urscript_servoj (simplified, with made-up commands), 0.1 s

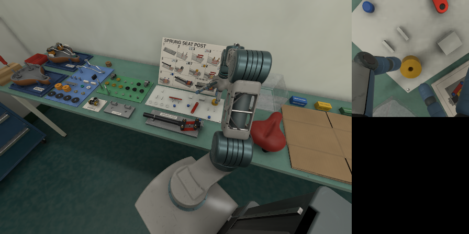R joints 97 -48 29 91 0 59 4, 318 -485 843, 0 0 -100, 60 -80 0, 48, tips 0 -34 157, 124 0 138, 0 34 157, -124 0 138. Torso joints 498. Camera -3 115 1463, 47 -39 -79, -64 -77 0
servoj([1.6897, -0.8336, 0.5148, 1.5944, -0.0017, 1.0355, 0.0685])
rq_move(178)
set_thumb([0.000, -0.034, 0.157])
set_index([0.124, 0.000, 0.138])
set_middle([0.000, 0.034, 0.157])
set_ring([-0.124, 0.000, 0.138])
set_torso([0.498])

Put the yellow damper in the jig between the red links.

servoj([1.6911, -0.8351, 0.5540, 1.6246, -0.0016, 0.9625, 0.0685])
rq_move(177)
set_thumb([0.000, -0.034, 0.158])
set_index([0.124, 0.000, 0.137])
set_ring([-0.124, 0.000, 0.137])
